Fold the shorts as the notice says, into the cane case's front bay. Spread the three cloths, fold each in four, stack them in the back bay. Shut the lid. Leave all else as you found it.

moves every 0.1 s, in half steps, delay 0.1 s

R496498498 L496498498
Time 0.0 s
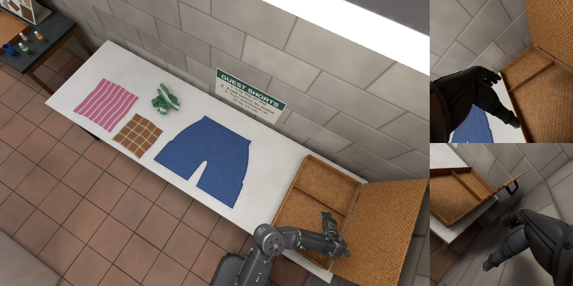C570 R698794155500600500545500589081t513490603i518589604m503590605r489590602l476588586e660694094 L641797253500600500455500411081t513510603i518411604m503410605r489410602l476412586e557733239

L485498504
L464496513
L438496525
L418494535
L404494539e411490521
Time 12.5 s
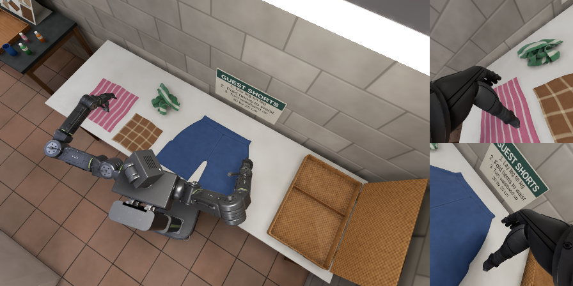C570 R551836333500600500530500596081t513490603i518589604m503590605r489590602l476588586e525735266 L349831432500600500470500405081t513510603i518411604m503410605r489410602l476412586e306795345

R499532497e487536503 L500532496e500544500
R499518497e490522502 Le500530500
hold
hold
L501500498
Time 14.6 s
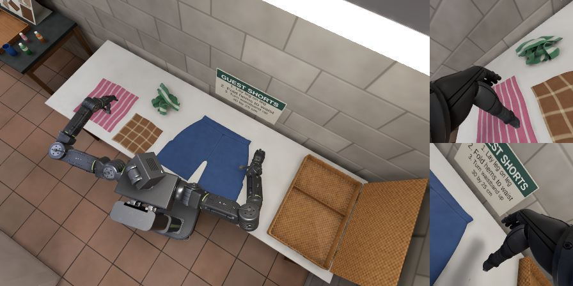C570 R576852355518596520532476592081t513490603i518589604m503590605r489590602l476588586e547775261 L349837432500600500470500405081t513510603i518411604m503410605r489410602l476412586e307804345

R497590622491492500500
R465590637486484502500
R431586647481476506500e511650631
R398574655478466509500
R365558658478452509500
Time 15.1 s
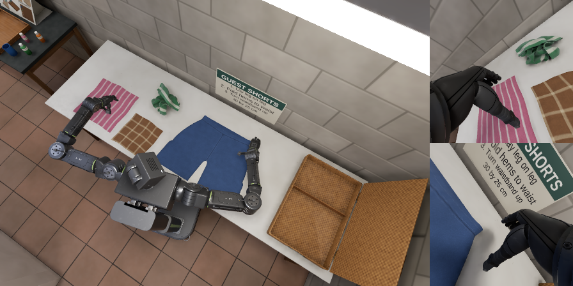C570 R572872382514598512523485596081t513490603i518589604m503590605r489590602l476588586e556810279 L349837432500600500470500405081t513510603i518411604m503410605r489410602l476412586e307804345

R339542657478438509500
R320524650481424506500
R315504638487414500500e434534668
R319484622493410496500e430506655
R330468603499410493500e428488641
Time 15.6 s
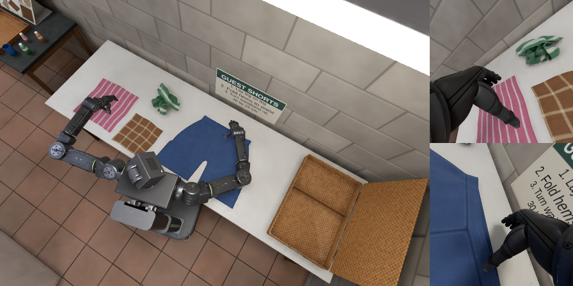C570 R537879415506600502473500596081t513490603i518589604m503590605r489590602l476588586e547829315 L349837432500600500470500405081t513510603i518411604m503410605r489410602l476412586e306804345

R344458588506416492500e428478623
R361454572510424494500e431472602
R382454557510436494500e436468584
R405458542510448494500e445472566
R429464530509460496500e456478547
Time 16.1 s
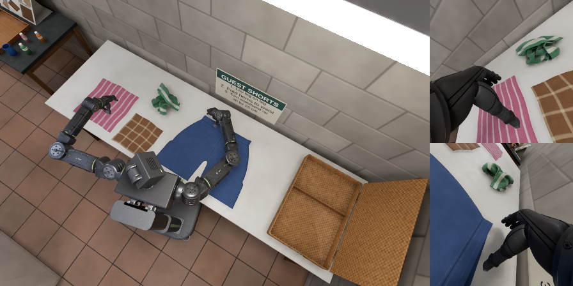C570 R506871433509599509425501566081t513490603i518589604m503590605r489590602l476588586e533824341 L349837432500600500470500405081t513510603i518411604m503410605r489410602l476412586e306804345

R454476517508474497500
R477486506
hold
R499498497500498500500
hold
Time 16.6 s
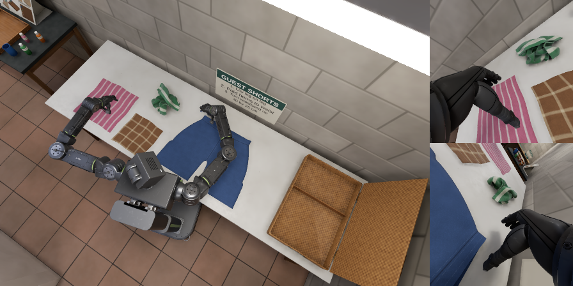C570 R498867437509598515416500553081t513490603i518589604m503590605r489590602l476588586e527821347 L349837432500600500470500405081t513510603i518411604m503410605r489410602l476412586e306804345

hold
R502498496m500499500r500499500 L511502487500508500500m500501500r500501500
Rt500501501i500499501m500498500r500498500l500499501 L523508476500518500500m500501500r500502500l500501501
Rt500505501i500498501m500499500 L537512462500528500500t500495501i500503501
Rt500502501m500498500r500498500 L546516453500534500500t500498501i500502501m500502500r500502500
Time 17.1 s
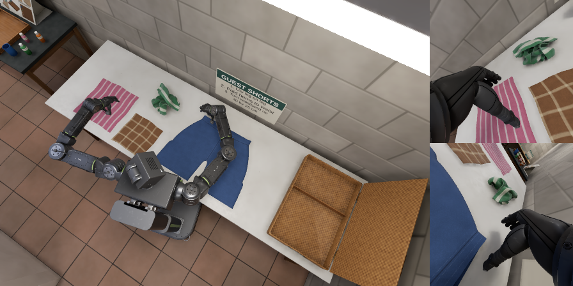C570 R498867437509598515415500553081t513490603i518588605m503588605r490588602l476587586e527821347 L351838430500600500464500407081t513510603i518411604m503411605r490411602l476413586e306805344

Rt500504501i500498500l500499501 L550518449500538500500t500494501i500504501m500504500l500501501
Rt500508502i500496501m500497500r500498500l500498501 L553520448500540500500t500499500i500502500m500503500r500502500
Rt500501500i500499500m500499500 L553520448500540500500l500502501
Rt500506501i500497501m500498500r500498500l500499501 L553520448500540500500t500501500i500498499m500501500r500502500
Rt500498500i500499500m500499500 L552520445498540499500
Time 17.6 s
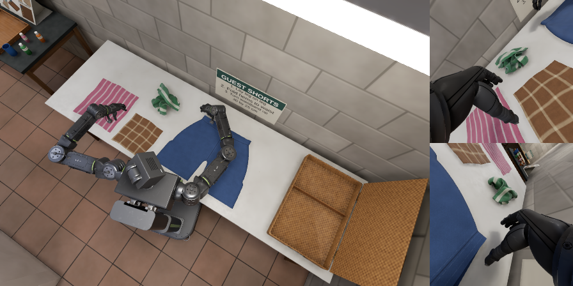C570 R498867437509598515415500553076t513496605i518584606m503586605r490586602l477583588e527821347 L361842420500600500439500420077t513506604i517418606m503414605r490414602l477416588e305807341

Rt500504501i500497501m500498500r500498500l499500500 L553518448498540499500t500498500m500502500r500502500l500501500
Rt500496499i500500499m500498500l500499500 L553518448498540499500t500496501i500495499m500501500
Rt500501500i500499500r500498500l500499501 L553520448500540500500t500490502i500499500m500502501r500502500
R502498496t500510502i500495501m500497501 L553520448500540500500t500499500i500499499m500502500
Rt500501499i500499499m500497500r500498500 L553520448501540498500t500500499m500503500r500503500l499498499
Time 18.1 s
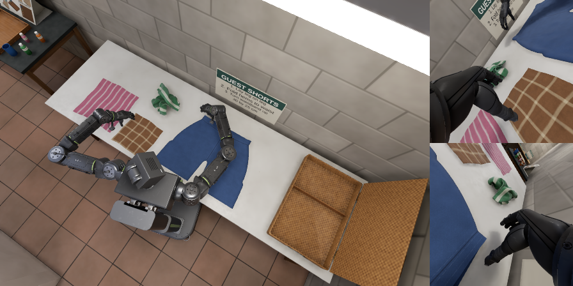C570 R498867437509598515415500553072t513498605i518582606m503583605r490583602l476583588e527821347 L372847409499600500418500442071t513500606i517417606m503417606r490417602l477420590e305807340

Rt500501500i500498500m500498500l500499501 L551518447500540500500i500500499r500502500
Rt500492498i500503499r500498500l501500500 L551518447498540499500t500500499i500498499m500502500r500502500l499499500
Rt500496499i500501500r500498500l501498501 L553520448500540500500i500497498
Rt500506500i500496500m500498500r500497500l500498501 L554520446498540499500t499498500m500502500r500502500l500499500
Rt500500499i500499500 L553520448500540500500t500492501m500502500
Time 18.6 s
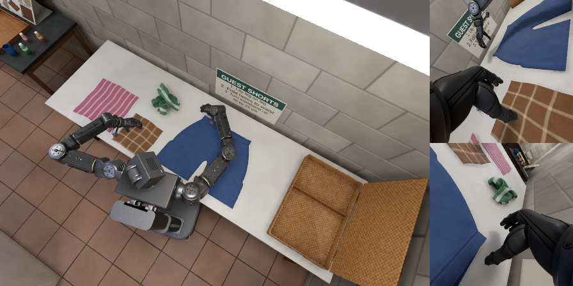C570 R498867437509598515415500553071t513497605i518580606m503581605r490580602l477582589e527821347 L384851398499600500405500469068t513501604i517421607m503420605r490419602l476420590e306805342

Rt500502500i500498500m500497500r500498500l500498501 L553518448498540499500t500498500i501494498r500502500l500502501
R500498496t500504500i500498500 L551520447500540500500i501499498m500502500r500502500
Rt500514501i500493501m500496500r500498500l500498501 L552520445500540500500t499500500i500501499m500501500
Rt500500499i500501500m500500499 L551520447501540498500t500490500i500499500m500503500
Rt500505500i500497500m500497500r500497500l500498501 L553518448500540500500t500498500i500497499m500502500r500502500l500502501
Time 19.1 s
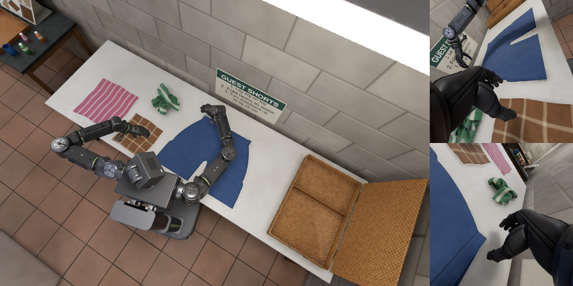C570 R498867437509598515415500553055t513508605i517574606m504577605r490577602l477579590e527821347 L395856387499600500400499499063t513497605i518421606m504422605r490422602l476422590e308802350

Rt500496499i500502499m500499500 L553520448498540499500i500501499m500502500r500503500
Rt500501500i500502500r500498500l500498501 L553520448498540499500t500503500i500507499m500502500r500503500l500502501e537478565
Rt500508499i500498500m500497500 L553520448498540499500m500502500e542478568
Rt500500499r500498500l500498501 L551518447500540500500t500495500i500496500e546476570
R502498496t500504500i500497500 L551520447500540500500t501484499i500500501m500505500r500502500l501501500
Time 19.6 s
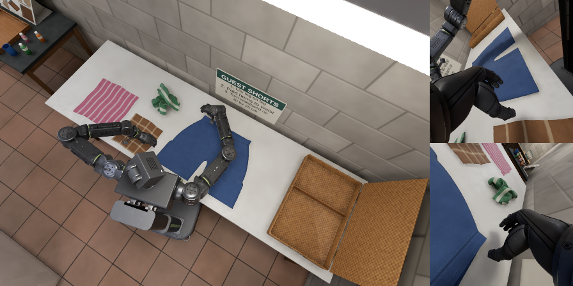C570 R498867437509598515415500553052t513510605i518575606m504574605r490575602l476576591e527821347 L406861376500600500404500529058t513495605i518424606m504426605r490425602l476424591e315798363

Rt500496500i500498499r500498500l500498500 L550518449501540498500t500499500i500503500m500502500l501502500
L542516456501532498500i500507499
L532512467501524498500
L517506479500514500500
L507502490
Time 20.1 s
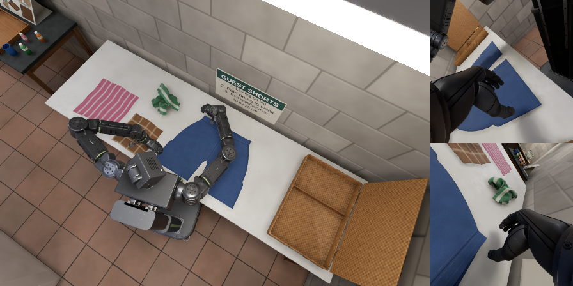C570 R498867437509598515415500553052t513507604i517571605m504573605r490573602l477574592e527821347 L415864367500600500415500552052t513493605i518428605m504428605r490427602l477426591e326796376

hold
hold
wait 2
R500498496 L501500498
hold
R500498496500502500500
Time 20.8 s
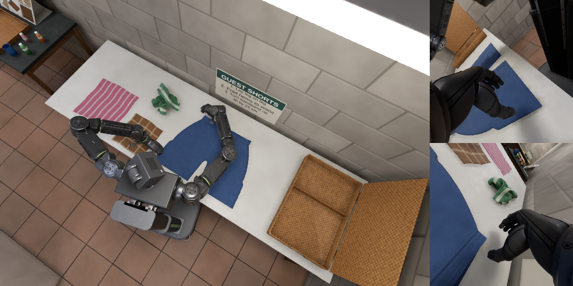C570 R498867436509598515415500553052t513507604i517571605m504573605r490573602l476574591e527821347 L415864366500600500415500553053t512493605i518428605m504428605r490427602l477426591e328796377

R500498496
hold
hold
hold
R497508501499500502500m500499500 L503512495i500501500r500501500
R498518504t500501500r500499500l500499500 L503524490l500501500
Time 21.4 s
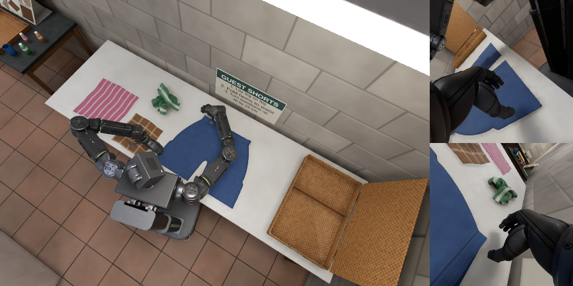C570 R498867436509599514416500554052t513507604i517571605m504573605r490573602l476574591e528821346 L415865366500600500415500553053t512493605i518428605m504428605r490427602l477426591e328796377

R496532507496500503500m500499500 L505540485t500496500i500503500m500502500
R498542508494500504500i500499500r500499500 L504550482t500499500i500501500r500501500e513532513
R496548507494500504500m500499500 L504558482t500496500i500502500
R496552507494500504500t500501500m499500500r500499500l500499500 L504560484t500500499r500502500l500501500
R497552505494500504500i500499500m500498500 L504560488t500500499
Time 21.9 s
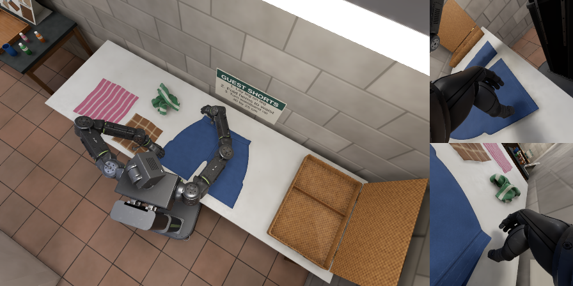C570 R498875438507599511416500554051t513508604i517571605m504571605r490572602l476573591e523824349 L416874364500600500415500553048t513491605i517430605m504430605r490428602l477427591e330801380

R499554502494500504500 L503560490t500501500
R498556499m500499500 L501560494e511542505
R499556497499500502500 L502558496i500499500
R499548497 L499548497
R500536496 L499536497
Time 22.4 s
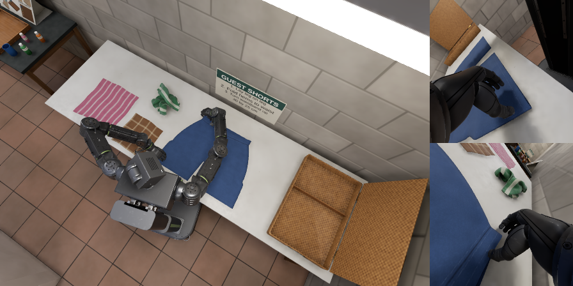C570 R497887439504600507416500554049t513508604i517570605m503570605r490571602l476572592e515828353 L417888362500600500415500553049t513491604i517430605m504430605r490430602l477428592e333809382

R500520496 L501520498
hold
hold
hold
R499498497
hold
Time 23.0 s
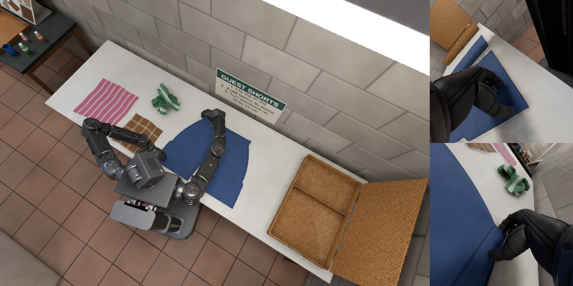C570 R497891439504600508416500554049t513508604i517570605m503570605r490571602l476572592e511830354 L417891362500600500415500553049t513491604i518430605m504430605r490430602l477428592e334811382

R499500497 L499502497
R500504496 L499508497
R500510496 L501512498
R500512496 L501514498
R499510497 L501512498
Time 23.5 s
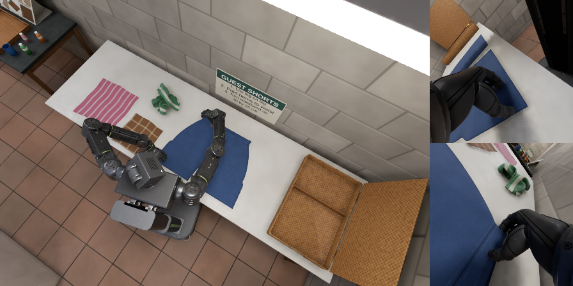C570 R497892439504600508416500554049t513508604i517570605m503570605r490571602l476572592e511830354 L417893363500600500415500553049t513491604i518430605m504430605r490430602l477428592e335812382

hold
R500500496
hold
hold
hold
R500504496 L499504497
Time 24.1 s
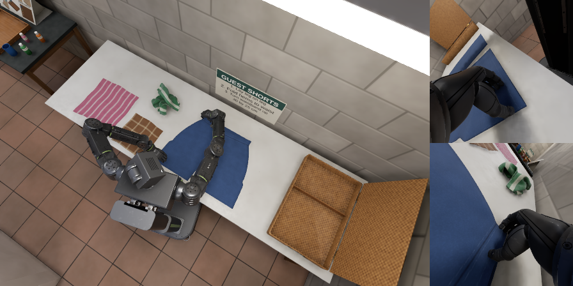C570 R497893439504600508416500554049t513508604i517570605m503570605r490571602l476572592e509830355 L417894362500600500415500553049t513491604i517430605m504430605r490430602l477428592e335813382

R500508496t500501500 L501508498
R500508496
Li501500500
Ri500500501 Lm500500501
hold
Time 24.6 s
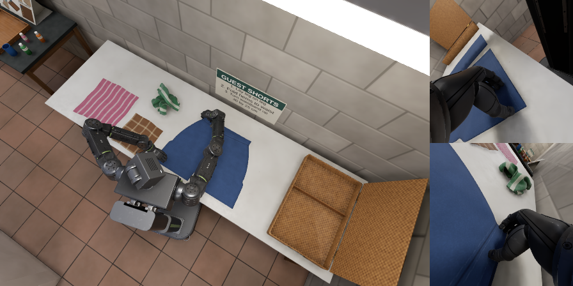C570 R497894439505600508416500554049t512508604i517570605m503570605r490571602l476572592e508830355 L417894362501600500415500553048t513492604i517431605m503431605r490430602l477428592e335813383

L498508499
Ri501500500m501500500 Lm500499501
R502504496t500502501 L498506499i501498501
R502502496t500503501i501498500m500498500r500497500l500498500 L498504499t500497500i500501501m500501501r500502500l500502500
Rt500507500i500497500r500494500l500494500 L501504498t500494500i500503500m500501500r500507500l500507500
R503502495t501515498i500493499m500496499 L502504496t501486499i500507500m500503500
R505502494t502527494i499488498m500494499 L504504497t502477496i500513498m500507499r500505500
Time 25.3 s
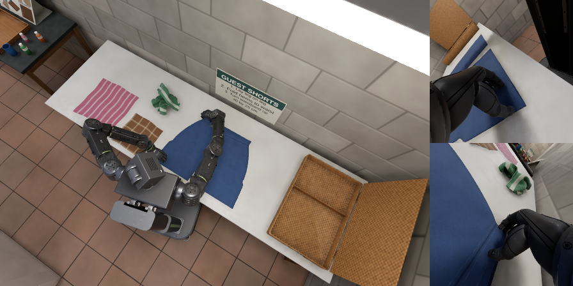C570 R497894439505600508416500554047t513509605i518569605m503569605r490568602l476569592e508830355 L417894362501600500415501553046t513490604i517431606m503431605r490432602l477431592e335813382

R504502493t503534489i499483496m500490498r500496500l500497500 L504504497t502472492i500518497m500510499r500504500l500504500
R503502495t502525492i500486498m500491499r499494500l500495500 L502504496t501481494m500510499r500506500l500506500
R504500493t500507498i500492499m500493499r499492500l500493500 L502502496t500493498r500506500l500506500
R505498494t499496503i500497500m500496500r500492500l501492500 L503502495t500503502i500502500m500502500r500503500l500503500
R506500492t499495503i500498500m500498501r500494500 L505502494t500511504i500497501m500499501r499500500l500499500
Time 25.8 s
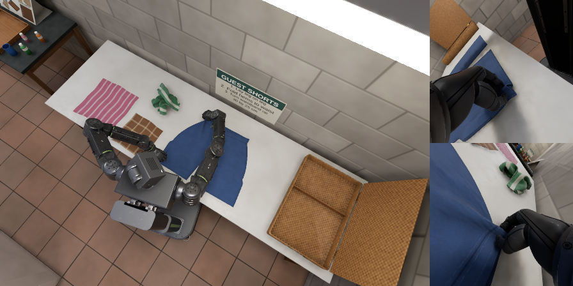C570 R498894439504600508416500553005t515539598i518554603m504557603r489560602l476561592e509830354 L418894362500600500415500553007t514464599i517446604m503442604r490441602l477440592e336813383

R505500494t499492503i500500501m500500501r500498500l500498500 L505502494t499515504i500494502m500498501r500497500l500497500
R505500494t499490503i500502501m500501501r500501500l500502500 L505502494i500495502m500499502r500499500l500499500
R505500494t499488503i500503501m500502501r500503500l500503500 L505502494t499508502i500495502
R505500494t499492503i500501501m500499501r500501500l500501500 Lt500502501i500498501m500501501r500503500l500503500
R505500494t500499501m500500501r500496500l500496500 L504504496t500496500i501500500r500507500l500507500
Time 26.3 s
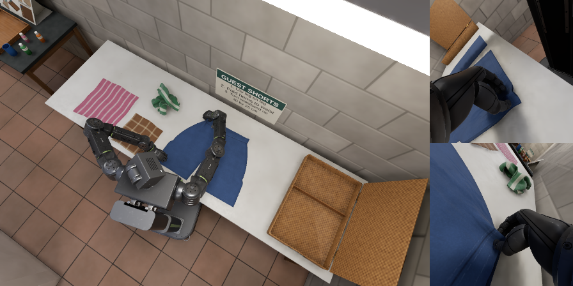C570 R499894438504600508416500553016t513527603i518556605m503557605r489556602l477558592e511831354 L419894361500600500415500553022t512479604i517445605m503443605r490441602l477439592e337814383

R506502492t501508498i500496499m500498499 L504504496t501487497i500504499m500502499
Rt501516495i500491497m500496498r500496500l500496500 L507504495t502478493i500509497m500504498r500505500
R506502492t502522491i499487496m500494498 L507504495t503472488i499513496m500506498l500502500
Rt503523489i499487495m500493498 L505502494t503477488i500513495m500506498l500502500
R505500494i499487496m500494498r500499500l500499500 L505502494t503481490i500514495m500506498r500502500l500502500
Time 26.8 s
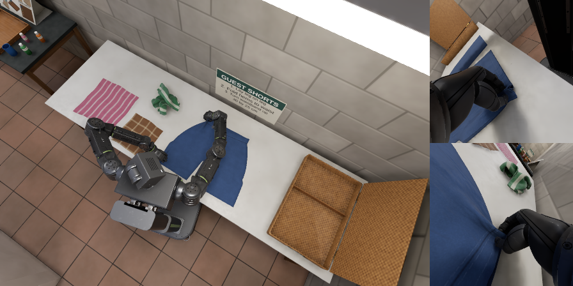C570 R500894437504600508415500553004t513536601i518552604m503554604r489552602l477554592e512831353 L420894361500600500415500553004t513465601i517449604m503447603r490448602l477446592e338814384

R505500494t503519489i500486495m500494498r500498500l500498500 L505504494t503482491l500502500
R508500493t503520489i500485495m500493498l500498500 L508504493i499515495m500505499r500502500l500502500
Rr500498500l500498500 Lt503481490i498516494m501506499r500502500l500502500
Rt503520489m501492497r500498500l500498500 Li498517494r500502500l500502500
Ri499484494m501492497r500498500 Lt503480490m500507498r500502500l500502500
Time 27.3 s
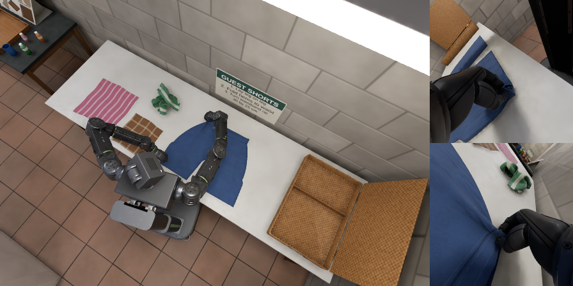C570 R501894437504600508416499553002t513538601i518551604m503553604r489550602l477551592e513831352 L421894360500600500415500553001t514462600i518448605m503449604r490451602l477449592e339815385

Rr500498500 Lt503480489i500518493r500502500l500502500
Rt504521488l500499500 Lt503479489i500518493r500502500l500502500
Lm501507497
Lt503478488
Rm500492497 Li500519492r500501500
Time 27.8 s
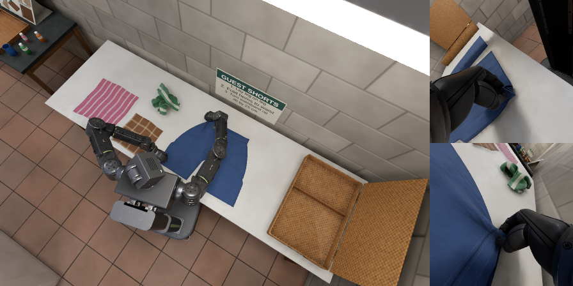C570 R502894436504600508416499553001t513538601i516551604m504552604r489549603l476550592e513831352 L421894360500600500415500553000t513462601i517449605m503450604r490454602l477452592e339815385

Lm500507497l500501500
R502498496 L501502498
R503492495 L500490496
R504484493501500503500t504521488 L503474495503500504500r500501500
R504474491503500504500i500483494 L505454494504500506500m501508497
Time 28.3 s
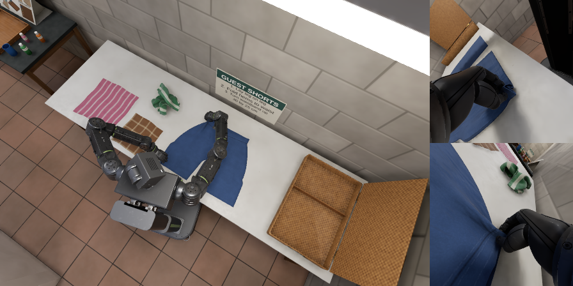C570 R502894436504600508415500553001t513538601i516551604m503552604r489548603l476549592e514831352 L421894360500600500415500553000t514462601i519448605m503450604r490454602l476453592e339815385

R505464489505500507500r500499500 L509440491504500506500
R508460488505500507500t504522488m501491497l500499500e536490482 L513434488505500507500t503478488i497520492
R511460487505500507500i501483493r500498500 L516434486504500509500e521466517
R512462486507500508500 L521434484506500510500r500501500l500501500e531466522
R515464483507500508500t504523487i501482493m500491496l501499500 L524436483506500510500t503478487i502522491m500508496e541464525
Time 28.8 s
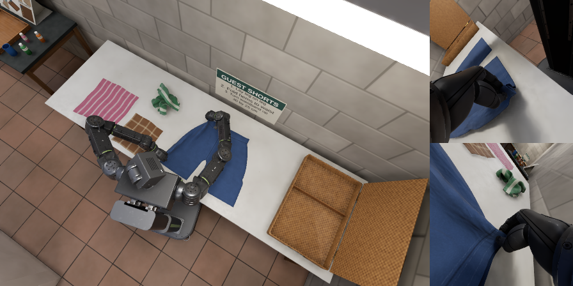C570 R503887435500599511416495553001t513538601i516551605m504552605r489548603l476549592e522830347 L423882358495600503415494553000t513461601i515448606m504451604r490455602l476453592e340809386

R519464480509500509500m500490496 L529436481506500510500
R521462479508500506500 L531438478506500510500
R521464479510500507500r500499499l500499500 L534440477506500510500
R522466478509500509500 L535442475505500512500r500501500
R523468476509500509500t502524487m500490496r500499500 L537446476507500513500
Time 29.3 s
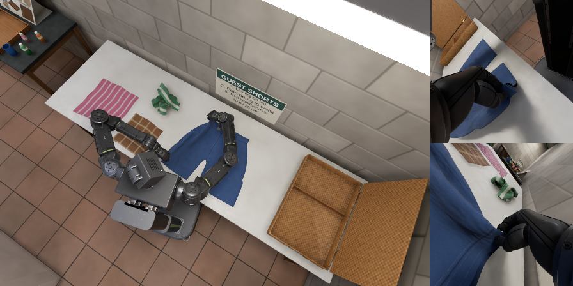C570 R507879432495598517416487553001t515538602i521551605m504552605r489546602l477548592e530830341 L429868355488599508416485553000t514461601i516448606m504452604r490456602l476454592e350801392

R525468477508500511500 L540448473507500513500
R528470476509500509500t502524486 L541450471507500513500
R528472476508500511500i496481492m500489495r500499500l500499500 L542454470507500513500
R525476477507502508500 L538462474506500510500
R518480482 L529472478505500507500
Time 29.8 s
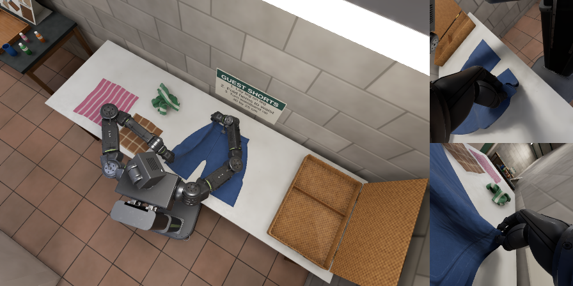C570 R512873427488597523418477552001t515539602i521551606m503552606r489546603l477547592e537830333 L437857350478597513418475552000t514461601i516448606m504452604r490456603l476454592e368792396

R510490489503500504500 L515484487
R503494495
hold
hold
hold
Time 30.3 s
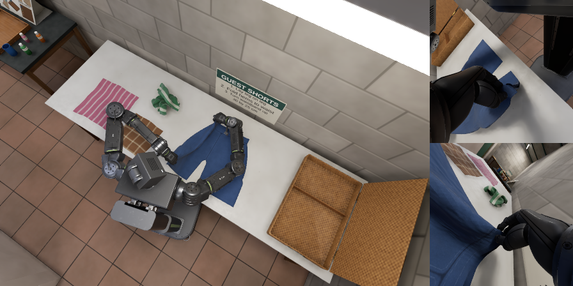C570 R515870425485596526418474552000t515539602i521551606m503552605r489545603l477546592e539830330 L441853347475596515419471551000t514461601i516448606m504452604r490456603l476454592e376789397

hold
R496498498 L497500496
hold
hold
R496498498 L496500498
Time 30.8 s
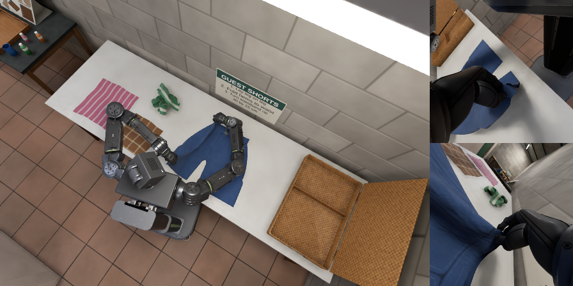C570 R515870425485596526418474552000t515539602i521551606m503552605r489545603l477546592e539830330 L441853347475596515419471551000t514461601i516448606m504452604r490456603l476454592e376789397

hold
hold
B499496500
B496486500
B493471500
B489458501
